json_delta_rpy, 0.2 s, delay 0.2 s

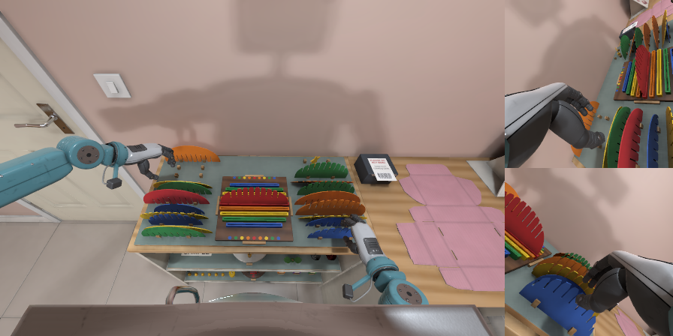R 323 -281 130, 50 0 -86, 86 0 50, 26, tips 15 27 124, 21 67 126, 4 67 126. L 492 283 214, 10 -9 -99, -75 65 -13, 47, tips 15 -16 124, 21 -78 125, 4 -78 125. Base. Head 0 52. Camera 100 0 727, 61 0 -79, 0 -100 0

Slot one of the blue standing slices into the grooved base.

{"right": {"position": {"x": 7.4, "y": 0.9, "z": -14.0}, "rotation": {"roll": 0.0, "pitch": 0.5, "yaw": 0.0}}}
